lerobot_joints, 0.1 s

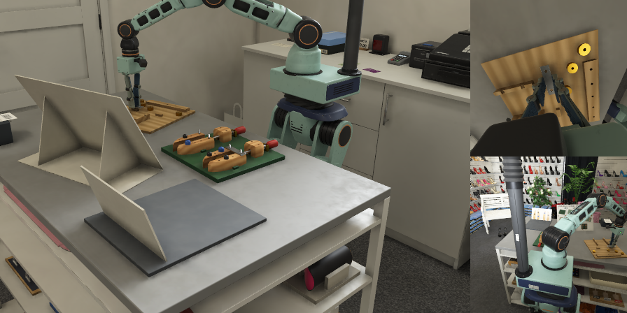R joints 35 62 -16 59 17 62 21, 508 -442 47, 0 1 -100, -95 -30 -1, 19. Torso joints 429. Base. Camera 1462 1218 638, -61 -68 -40, -75 66 1
{"j1.pos": 35.2, "j2.pos": 61.7, "j3.pos": -16.3, "j4.pos": 59.0, "j5.pos": 16.9, "j6.pos": 61.7, "j7.pos": 20.9, "grip.pos": 14, "t1.pos": 429.0, "forward.pos": 0.0, "left.pos": 0.0, "turn_left.pos": 0.0}

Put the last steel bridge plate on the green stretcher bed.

{"j1.pos": 34.1, "j2.pos": 58.5, "j3.pos": -16.2, "j4.pos": 61.7, "j5.pos": 16.2, "j6.pos": 62.1, "j7.pos": 20.0, "grip.pos": 7, "t1.pos": 429.0, "forward.pos": 0.0, "left.pos": 0.2, "turn_left.pos": 0.0}
